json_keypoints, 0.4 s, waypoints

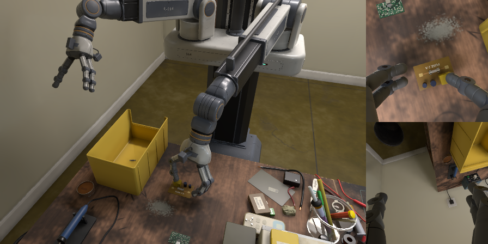R 604 -401 234, 69 3 -72, 14 97 18, 126, tips 0 -75 146, 12 74 147, -12 74 147. L 705 0 24, 39 -13 -91, -34 -94 -1, 57, tips 0 37 135, 12 -37 138, -12 -37 137. Camera 1164 145 638, -75 -25 -62, -31 95 0
{"right": {"points": [520.3, -405.3, 320.3, 593.4, -472.5, 220.8, 613.6, -330.2, 246.9], "thumb": [0.0, -75.2, 145.9], "index": [11.5, 73.7, 146.7], "middle": [-11.5, 73.7, 146.7]}, "left": {"points": [658.1, 15.4, 133.5, 691.3, -36.8, 23.6, 717.7, 35.9, 24.3], "thumb": [0.0, 37.1, 134.7], "index": [11.5, -37.4, 137.6], "middle": [-11.5, -37.3, 137.5]}}

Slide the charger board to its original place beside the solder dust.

{"right": {"points": [521.0, -405.4, 319.9, 594.0, -472.6, 220.4, 614.3, -330.2, 246.5], "thumb": [0.0, -75.9, 146.0], "index": [11.5, 73.6, 146.7], "middle": [-11.5, 73.6, 146.7]}, "left": {"points": [692.9, 8.2, 129.5, 725.9, -43.7, 19.2, 752.6, 30.3, 20.5], "thumb": [0.0, 38.3, 136.9], "index": [11.5, -37.3, 137.7], "middle": [-11.5, -37.9, 137.7]}}
